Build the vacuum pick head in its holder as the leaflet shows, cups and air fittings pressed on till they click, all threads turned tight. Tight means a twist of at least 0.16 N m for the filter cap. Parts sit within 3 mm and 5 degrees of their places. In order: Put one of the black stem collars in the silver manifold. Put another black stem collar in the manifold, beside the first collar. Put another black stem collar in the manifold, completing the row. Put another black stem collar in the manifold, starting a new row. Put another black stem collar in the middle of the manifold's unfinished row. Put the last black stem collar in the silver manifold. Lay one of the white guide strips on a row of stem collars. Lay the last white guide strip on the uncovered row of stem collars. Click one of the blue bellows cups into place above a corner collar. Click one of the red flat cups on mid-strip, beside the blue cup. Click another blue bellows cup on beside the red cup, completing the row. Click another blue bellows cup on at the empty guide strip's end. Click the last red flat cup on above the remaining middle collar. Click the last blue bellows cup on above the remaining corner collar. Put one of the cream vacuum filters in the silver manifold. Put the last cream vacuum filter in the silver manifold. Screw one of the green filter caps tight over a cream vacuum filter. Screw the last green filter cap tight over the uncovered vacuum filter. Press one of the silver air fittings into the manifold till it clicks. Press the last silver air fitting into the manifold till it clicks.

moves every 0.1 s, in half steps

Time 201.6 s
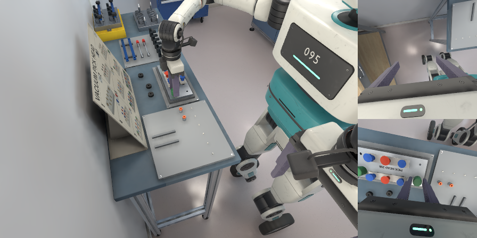C551 R492653410500600500542500409036e528580476 L554601278500600500470500595128e615547237

R500500500500392500500
R500500500500392500500
R500500500500390500500
R500500500500390500500
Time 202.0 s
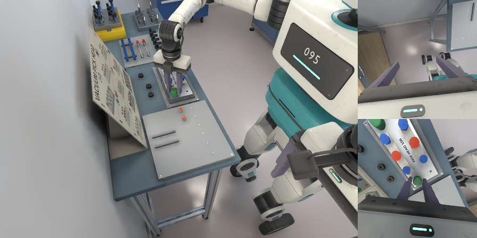C551 R492653410500600500595500470036e528580476 L554601278500600500470500595128e615547237

R500500500500392500500
R500500500500392500500e498492499
R500500500500390500500
R500500500500390500500
